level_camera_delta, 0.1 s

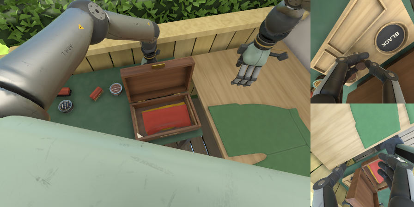R 341 495 379, 0 100 -1, -20 -1 -98, 78, tips 0 -49 145, 23 47 147, 0 47 147, -23 47 147. L -22 718 522, 4 99 -11, 83 -10 -55, 17, tips 0 15 143, 23 6 140, 0 -20 147, -23 -15 147. Base. Head 12 64. Camera 796, 0 90 44, 100 0 0

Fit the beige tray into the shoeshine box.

R500500500t500500500i500500500m500500500r500500500 L496473518504501500485t500478488i500500500m500519492r500519492 B500500500 E501500
